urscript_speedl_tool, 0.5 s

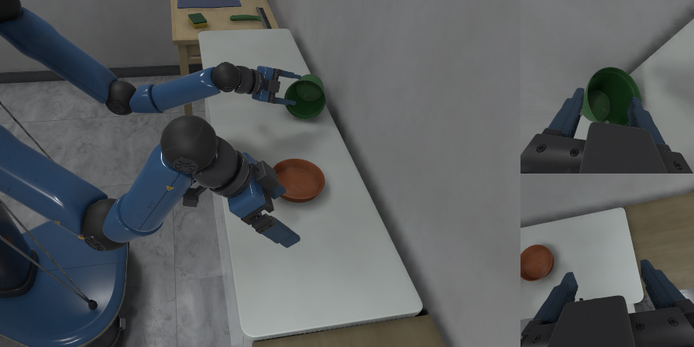R 65 524 423, 63 77 11, 17 0 -98, 94. L 132 662 1008, 86 36 35, -14 84 -52, 66. Camera 789, 4 71 70, 100 -5 0

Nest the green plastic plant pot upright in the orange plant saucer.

speedl(in_tool([0.000, 0.000, 0.000, 0.00, 0.00, 0.00]), a=5) # right
rq_move(0) # right
speedl(in_tool([-0.016, -0.026, -0.010, 0.35, 0.03, 0.38]), a=5) # left
rq_move(77) # left
